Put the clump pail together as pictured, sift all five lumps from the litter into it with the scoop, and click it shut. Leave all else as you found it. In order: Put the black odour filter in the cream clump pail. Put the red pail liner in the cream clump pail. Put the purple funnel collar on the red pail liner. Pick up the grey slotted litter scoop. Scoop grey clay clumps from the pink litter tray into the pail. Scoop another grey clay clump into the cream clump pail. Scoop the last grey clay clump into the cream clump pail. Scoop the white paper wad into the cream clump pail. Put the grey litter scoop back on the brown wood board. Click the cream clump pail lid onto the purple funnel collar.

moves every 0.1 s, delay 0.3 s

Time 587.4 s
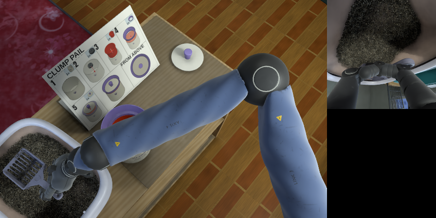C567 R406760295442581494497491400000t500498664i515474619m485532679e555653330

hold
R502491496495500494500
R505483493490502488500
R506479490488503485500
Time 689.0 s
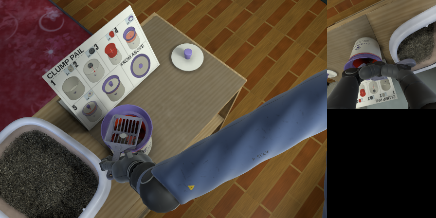C567 R467735307466587537410482460000t500499664i515474618m485533679e586613309

R501483503481500503500e535525519
R500484503481500503500e532526518
R500484504482499504500e529527517
R501485506482499503500
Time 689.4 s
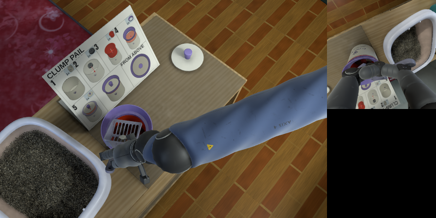C567 R467729308462592513411468466000t500499664i515474618m485533679e603622317

R502485509481500503500
R502485511481500503500
R503487511483500503500
R501491507489499502500
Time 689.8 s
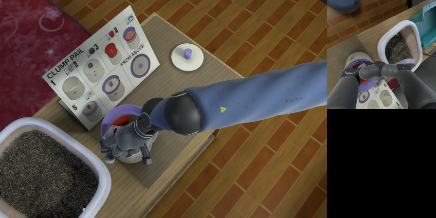C567 R468723310458590489413456476000t500499664i515474618m485533679e614631323

hold
R499498498499500501500
hold
hold
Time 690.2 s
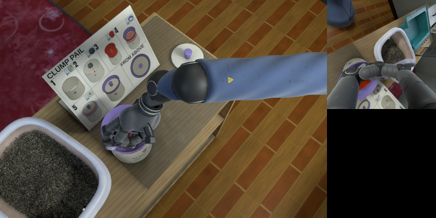C567 R468719314455584471415449486000t500499664i515474618m485533679e621642329

hold
hold
hold
hold
